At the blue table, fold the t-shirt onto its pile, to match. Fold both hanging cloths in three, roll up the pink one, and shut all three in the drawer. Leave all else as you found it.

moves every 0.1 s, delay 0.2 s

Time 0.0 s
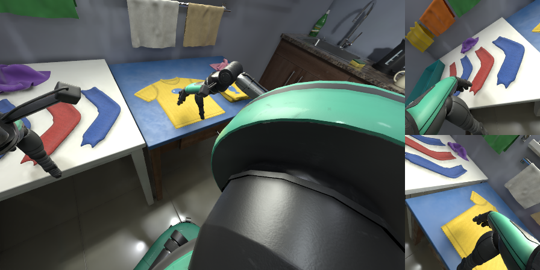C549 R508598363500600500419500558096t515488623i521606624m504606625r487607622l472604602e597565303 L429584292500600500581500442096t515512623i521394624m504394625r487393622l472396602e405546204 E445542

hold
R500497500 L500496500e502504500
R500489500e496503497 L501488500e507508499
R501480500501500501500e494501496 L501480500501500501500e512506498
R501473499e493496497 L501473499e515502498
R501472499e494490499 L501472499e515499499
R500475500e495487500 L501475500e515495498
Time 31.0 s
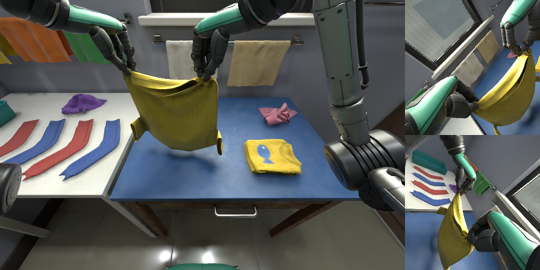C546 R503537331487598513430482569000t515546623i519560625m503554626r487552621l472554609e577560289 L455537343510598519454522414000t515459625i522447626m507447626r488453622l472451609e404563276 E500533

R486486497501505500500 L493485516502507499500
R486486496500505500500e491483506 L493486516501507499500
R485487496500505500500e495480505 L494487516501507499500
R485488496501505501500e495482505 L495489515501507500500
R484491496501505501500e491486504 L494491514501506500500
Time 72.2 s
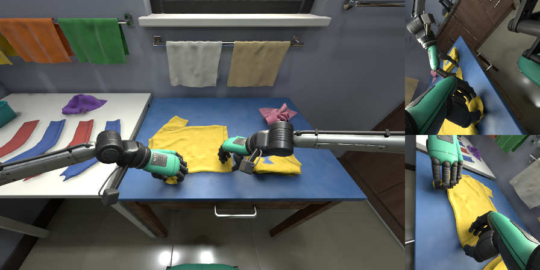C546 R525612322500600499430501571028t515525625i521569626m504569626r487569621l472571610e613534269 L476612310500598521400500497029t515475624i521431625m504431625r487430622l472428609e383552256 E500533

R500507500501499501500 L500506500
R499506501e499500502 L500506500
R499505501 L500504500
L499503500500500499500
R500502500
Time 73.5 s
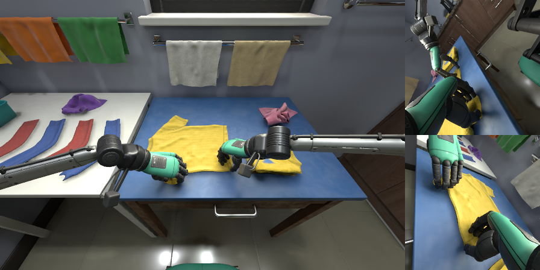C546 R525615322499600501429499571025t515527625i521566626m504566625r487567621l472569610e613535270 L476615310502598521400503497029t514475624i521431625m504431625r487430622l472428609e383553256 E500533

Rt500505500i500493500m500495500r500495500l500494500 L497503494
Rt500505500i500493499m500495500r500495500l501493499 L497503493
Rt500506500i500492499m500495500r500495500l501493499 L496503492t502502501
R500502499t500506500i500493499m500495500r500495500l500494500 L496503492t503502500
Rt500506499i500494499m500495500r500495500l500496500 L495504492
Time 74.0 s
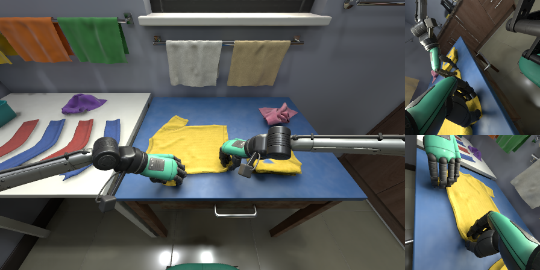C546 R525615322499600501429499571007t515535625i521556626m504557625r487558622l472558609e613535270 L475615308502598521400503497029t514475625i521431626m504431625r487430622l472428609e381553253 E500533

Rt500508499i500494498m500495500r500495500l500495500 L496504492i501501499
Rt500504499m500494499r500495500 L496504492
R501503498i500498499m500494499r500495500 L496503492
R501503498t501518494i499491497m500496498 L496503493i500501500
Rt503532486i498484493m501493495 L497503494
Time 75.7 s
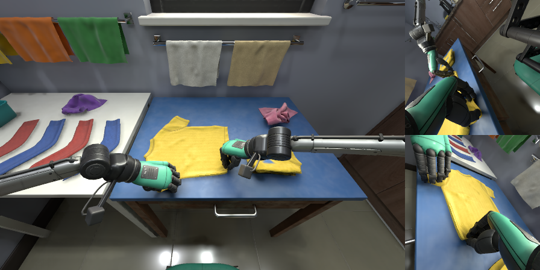C546 R525615322499600501429499571000t514540625i521552626m502551625r487547622l472549609e613535270 L472615301502598518400502497024t514473624i521434625m504435625r487434622l472432609e379551249 E500533

Lt501495500i500505500m500505500r500506500l500506500
L500504501498500500500t501494500i500505500m500505500r500506500l501506500
L500504500t501494500i500505500m500505500r500506500l501506500
Lt501494500i500505500m500506500r500506500l500506500
L500504500499500500500t501493500i500505500m500506500r500506500l500506500
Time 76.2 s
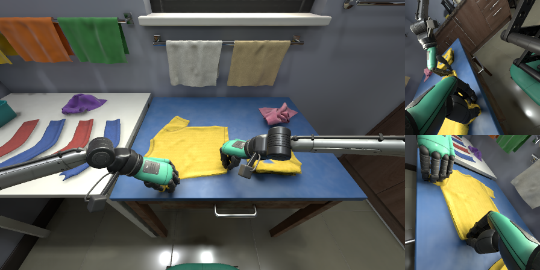C546 R525615322499600501429499571000t514540625i521552626m502551625r487547622l472549609e613535270 L472615302501600509400501497011t514468625i521442625m504441626r487442622l472441609e381552252 E500533

Lt501493500i500506500m500506500r500506499l500506500
Lt501492499i500506499m500506499r500506499l500505500
Lt501496499i500506498m500507499
Lt503481494i499508497m500506497
Lt505467486i498515494m501509495
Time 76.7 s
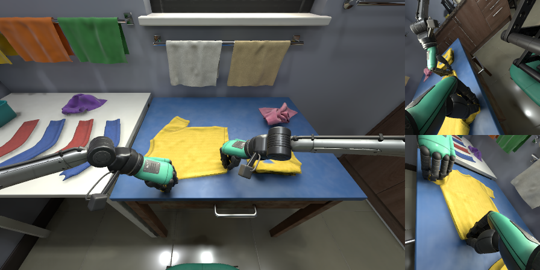C546 R525615322499600501429499571000t515540625i521552626m502551625r487547622l472549609e613535270 L472615302501600508400501497000t514462626i521449626m504448626r487451622l472450610e381552252 E500533

Lt507457477i498521490m501511493
Li499522489
L499504500499500500500t507460478i500522489m502512494
hold
hold
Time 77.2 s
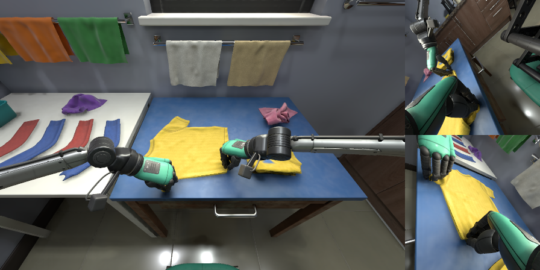C546 R525615322499600501429499571000t515540625i521552626m502551625r487547622l472549609e613535270 L472615302501600508400501497000t513458625i520449626m501449625r487453621l472451610e381552252 E500533

hold
hold
R501500500 L499499500499499500500e499495500
R501498500 L498495500500499500500
R501497500499501499500 L497491500500498500500
R501495500i497476489 L497489500501498500500t508468481i498517491
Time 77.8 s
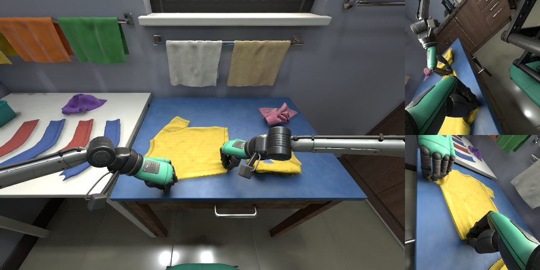C546 R525615322499600500429499571000t515542624i521553626m502550625r487547622l472549609e613535270 L472615302501600508400502496000t512453623i521454624m501448626r487453621l472451610e381552252 E500533

R501494500 L498488501501498500500
R501495501i497475488 L499488501501498500500
R501495501t505534481i496475488 L499488501500498500500
R500495501 L498488502500498500500
R500495501m502490495 L498488504500498500500t508469482
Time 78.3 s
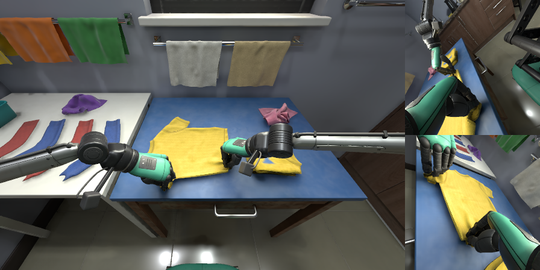C546 R525613322500600500430500571000t515546623i522553627m503549625r487547622l472549609e613534269 L471609302501600509400502493000t512451622i521453624m501447627r487453621l472451610e379549251 E500533

R500496501 L499487505500498500500
R501496502 L500487507500498501500
R501496502500501500500t506524485 L500487509500498501500
R501495503 L499487512500497501500
R501495504500502500500 L499487514
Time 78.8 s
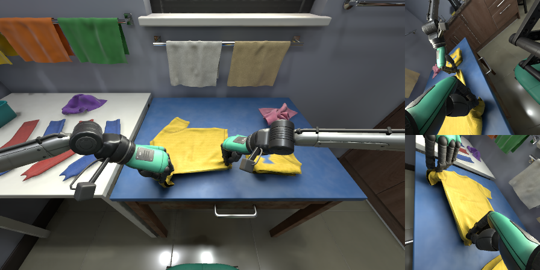C546 R526611323500600500430500571000t513555620i522550626m502548624r487547622l472549609e613533269 L471603305500600509401501490000t512451622i521453624m501447627r487453621l472451610e379547251 E500533

R501496505 L500486516500497500500
R501496505500502500500 L500486517500497501500
R500496505500502500500 L500486518500497501500
R500496505500502500500 L500487518500498501500
L500491512
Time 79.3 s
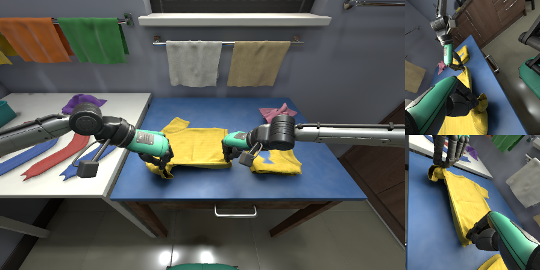C546 R526608325500600500432500574000t513555620i522550626m502548624r487547622l472549609e613532269 L470596312499600509401500485000t512451622i521453624m501447627r487453621l472451610e381547255 E500533

L500496505500499500500
L500499500
hold
hold
hold
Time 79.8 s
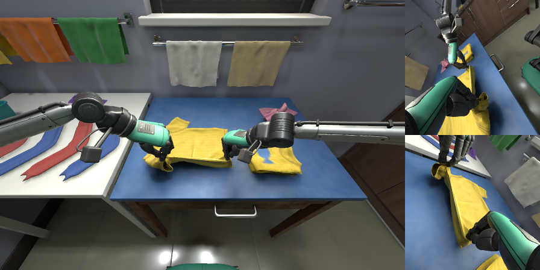C546 R526608326500600500433500575000t513555620i522550626m502548624r487547622l472549609e613532270 L470593316498600509401500483000t512451622i521453624m501447627r487453621l472451610e383547258 E500533

hold
R500499504500501500500 L500500508500498500500
R500498508500502500500 L501500516499496500500
R499497511500502500500 L503501520499495500500
R499498511500502500500 L503501519499495500500
R499498510500502500500 L502501519500495500500e507499511
R500499509500502500500 L501501519500495500500
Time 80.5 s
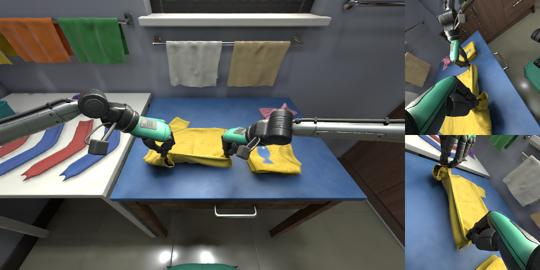C546 R526607329500600499435500576000t513555620i522550626m502548624r487547622l472549609e612532271 L471593321498600507402500479000t512451622i521453624m501447627r487453621l472451610e384547261 E500533

R500499509500502500500 L502502518500495500500
R500499509500502500500 L502502517499495500500
R500499509500502500500 L502502517499495500500
R500499509500502500500 L502502517499495500500i498518491
R500500509e496497504 L501503516500495499500
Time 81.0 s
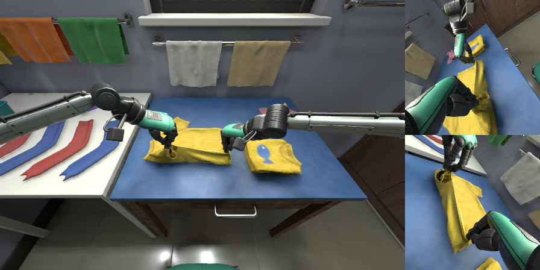C546 R526607333500600499437501578000t513555620i522550625m502548624r487547622l472549609e610532273 L472594330498600506404500471000t512451622i521453624m501447627r487453621l472451610e388548266 E500533

R500500509500501500500e496497504 L501504516500496499500
R500501509500502499500e495498505 L501505516499496500500t508468482m504515492
R499502508 L502506515499496500500
R500503508 L501508515499495500500
R500503508499501500500 L501509514500495499500
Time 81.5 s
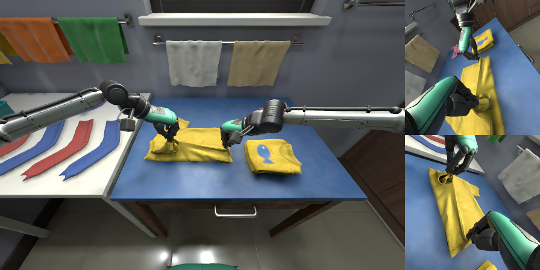C546 R526607338500600499440501580000t513555620i522550625m502548624r487547622l472549609e608531275 L473596339498600504407500463000t513450622i521453624m503446628r487453621l472451610e392549271 E500533

R500503508499502499500 L501510514500496499500
R499503508499502499500 L501510514499496500500
R500504508499501499500 L501511514499496500500
R500505508499501499500 L501512513499496499500
R500505508499501499500 L500513513500496499500e507502505
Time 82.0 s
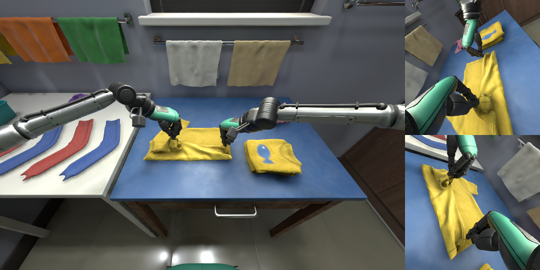C546 R526608342502600497442503581000t513556620i522549625m502548624r487547622l472549609e605531278 L473601346499600502410500456000t514450623i522452625m508443629r487453621l472451610e396551274 E500533

R499505507499501499500 L500512512500497499500
R500503504 L500507507500498500500
hold
R500499500500500500500 L500500500
hold
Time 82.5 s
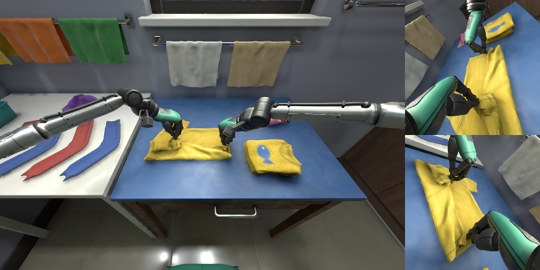C546 R526611346503600495443506582000t513556620i522549625m502548624r487547622l472549609e602532280 L473607353500600500413500451000t514450623i522453625m508443629r487453621l472451610e400553277 E500533

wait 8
Li497519490
hold
hold
Lm496521489
hold
hold
hold
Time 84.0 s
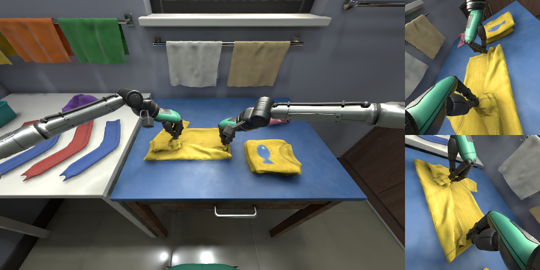C546 R526611346503600495443506582000t513556620i522549625m502548624r487547622l472549609e602532280 L473607353500600500413500450000t513449622i521454624m508442630r487453621l472451610e400553277 E500533

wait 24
R500495495 L500493493
R500490490501500501500 L500486487
R501487488502500501500 L500482483500501500500
R501488487502500501500 L500483483
R500489488502500501500 L500486483
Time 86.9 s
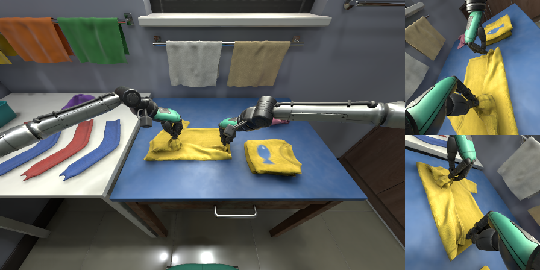C546 R526609344502600496443504582000t513556620i522549625m502548624r487547622l472549609e603532279 L473604349500600500413500451000t512449622i521454624m507441630r487453621l472451610e398552276 E500533

R500491489501500501500 L500488484500501500500
R500492488501500501500 L500489484
R500493488 L500490484499502500500
R500495488t502492503i499499499m502501500r500504500l500504500e506496494 L499493485
R500497488t501491503i500499500m502502501e505496495 L500496485
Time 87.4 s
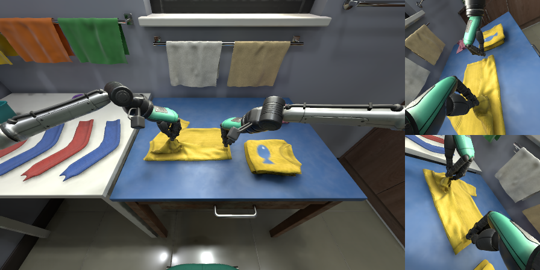C546 R526604338501600499443501582000t513556620i522549625m502548624r487547622l472549609e608530275 L473598342500600501412500452000t512449622i521454624m507441630r487453621l472451610e393550272 E500533

R500499487t501493501m502501500e505498495 L500499484500501500500
R500501487500500500500t500495501i500497499e505501495 L500500483
R500502486t499492502i500499500m500501501e506501494 L500502483500502500500
R500502484t498493501i501499500m500501501 L501503482
R500503484i501500500 L501504482499502500500
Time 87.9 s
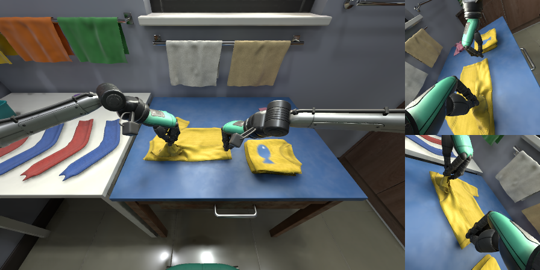C546 R526603331500600500443501582000t514553620i523550626m504549625r487551622l472553609e610529272 L473596333499600500411500454000t512449622i521454624m507442630r487453621l472451610e390549268 E500533

R500504485m499502501 L500504482
R500504485t497494501 L500504483500502500500
R500503486t497494501i501502501 L500504484
R500503488t497494501 L501504486
R500503490 L501504489499501500500
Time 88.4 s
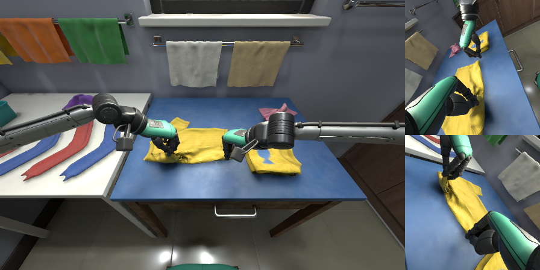C546 R526605324500600499443501582000t514551619i524549625m503547624r487551622l472553609e613531270 L474598324499600500410500457000t512449622i521454624m507442630r487453621l472451610e386549263 E500533

R500502492t496494501i501503501 L501503492
R500501495 L500503495500501500500
R500500499t496494501i501503501 L500502499
R500500503t496494501 L500501503500499500500
R500500506i501502500 L500501508
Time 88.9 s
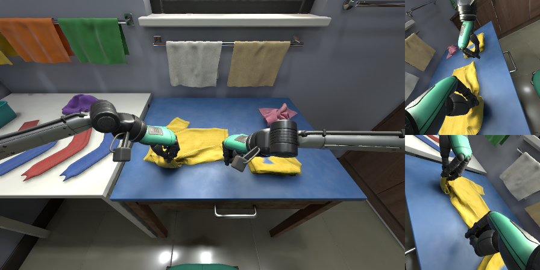C546 R525606320500600499443501582000t514550618i525550626m503547624r487551622l472553609e614532268 L474600320499600500409499458000t512449622i521454624m507442630r487453621l472451610e385549261 E500533

R500500509 L500501511500498500500e503498506
R500499511 L500500513500498500500
R500499512e496496505 L500500514500498500500
R500499511e497495504 L500500514500498500500
R500499510 L500501513501498500500
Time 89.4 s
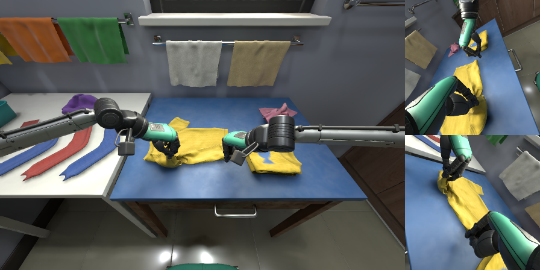C546 R526606323500600499443501582000t514549617i525550626m503547624r487551622l472553609e613532269 L474600324499600500410499456000t512449622i521454624m507441630r487453621l472451610e386549263 E500533

R500499509m500503501 L500501512501498500500
R500501509 L500503510501498500500
R500503508499500500500 L500505509500498500500
R500504508 L500507508
R500505508499500499500 L500508508500499500500
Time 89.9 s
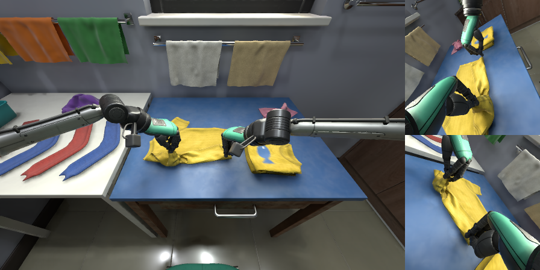C546 R526606328500600499443501582000t514549617i525550626m504547624r487551622l472553609e611531271 L474601330499600500412500453000t512449622i521454624m507441630r487453621l472451610e388550266 E500533

R499507508498500498500 L500509507
R499508507 L500510507501499500500
R500507506498500499500 L500510507
R500504504 L500507504500499500500
L500503501
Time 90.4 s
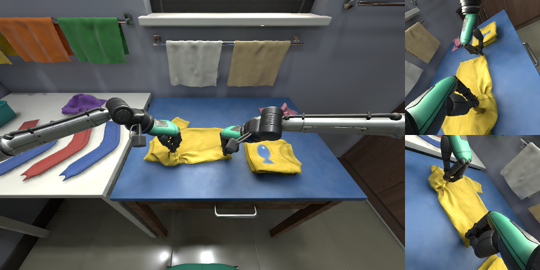C546 R525610333502600496443505582000t514549617i525550626m504547624r487551622l472553609e608531275 L474606335500600500413500451000t512449622i521454624m507441630r487453621l472451610e390552268 E500533

hold
Rt496495502
hold
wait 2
R500498502501495500500t495493502i501507502m499505502r500502500l500502500
R500496503501490500500t495483503i502512502m498513502r500509500l499508501
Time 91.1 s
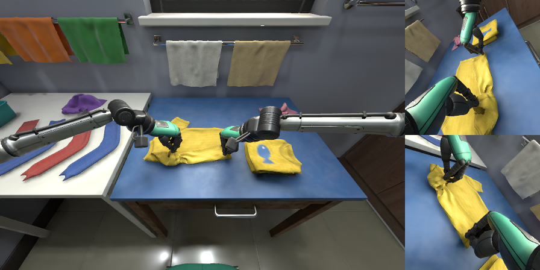C546 R525610333503600495443505582000t514548617i525550626m504547624r487551622l472553609e607532275 L474607335500600500413500450000t512449622i521454624m507441630r487453621l472451610e391552268 E500533

R500495505501488501500t495473503i501521503m499521503r500520501l500518501
R500495505501488502500t498474503m500520501r500516500l500515500
R500495505501488502500t501485502i500516501m501513500l499513499e501496499
R500496504501488501500t502494502i499509500m501507499r500506499l501507499
R499496504501488501500t502499501i499508499r500504500
